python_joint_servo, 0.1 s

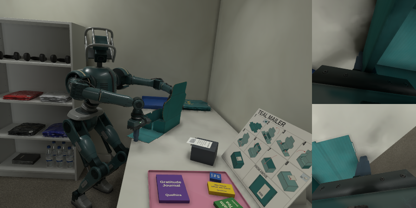R joints 97 41 -107 85 -84 79 -135, 521 -234 12, -1 0 -100, -4 -100 0, 0. L joints 83 33 -86 76 96 -102 42, 490 195 21, -29 1 -96, -3 -100 0, 9. Torso joints 260. Base. Camera 1107 -1132 502, -45 86 -25, 87 48 7
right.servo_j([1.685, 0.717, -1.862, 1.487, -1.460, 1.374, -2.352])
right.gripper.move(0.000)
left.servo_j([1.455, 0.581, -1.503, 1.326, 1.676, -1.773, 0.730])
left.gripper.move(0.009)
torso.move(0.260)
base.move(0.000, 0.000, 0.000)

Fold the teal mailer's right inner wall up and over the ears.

right.servo_j([1.684, 0.711, -1.862, 1.514, -1.466, 1.370, -2.327])
left.servo_j([1.427, 0.556, -1.516, 1.256, 1.707, -1.800, 0.700])
left.gripper.move(0.006)
torso.move(0.259)
